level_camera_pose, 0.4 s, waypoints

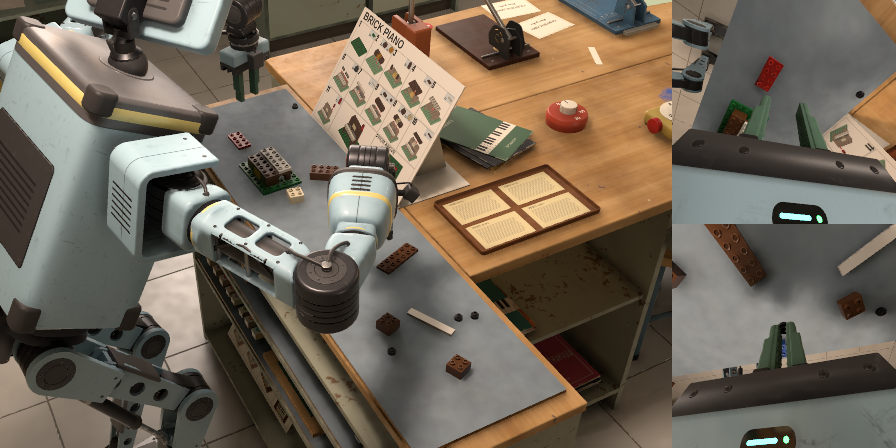R 53 1100 1260, 0 100 0, 48 0 -88, 8. L -207 1061 1794, -1 100 -1, 65 1 76, 35. Base. Camera 1993, 0 63 78, 100 0 0
R513775565500600500548500412008 L448765698499600499565501576035 B500500500

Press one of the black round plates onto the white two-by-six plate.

R497775598500600500549500413000 L469775726500600499556501583035
